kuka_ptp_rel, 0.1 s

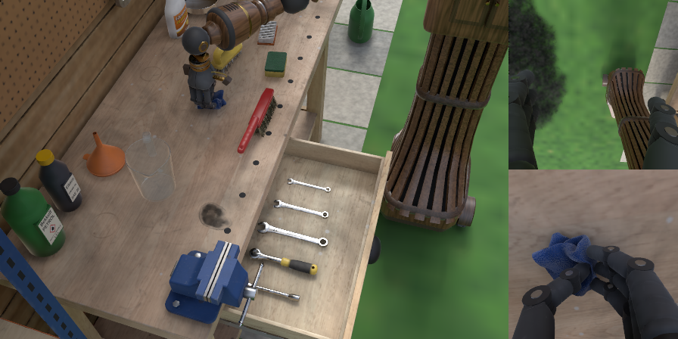R joints 27 59 53 50 -96 -28, 456 -739 207, -2 1 -100, 100 -5 -2, 5, tips 0 -14 145, 23 2 146, 0 9 148, -23 1 146. L joints -10 141 120 -47 58 -68, 435 370 454, 0 0 -100, 0 -100 0, 126, tips 0 76 145, 23 -74 147, 0 -74 147, -23 -74 147. Torso joints 791. Camera 1516 -174 1350, -58 -23 -78, -32 95 -5

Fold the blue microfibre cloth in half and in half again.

R: PTP_REL {A1 2.78, A2 -1.35, A3 -2.47, A4 -2.70, A5 0.01, A6 -1.29}
R: GRIP(0.0)
L: PTP_REL {A1 -0.03, A2 0.07, A3 0.00, A4 0.06, A5 -0.05, A6 -0.04}
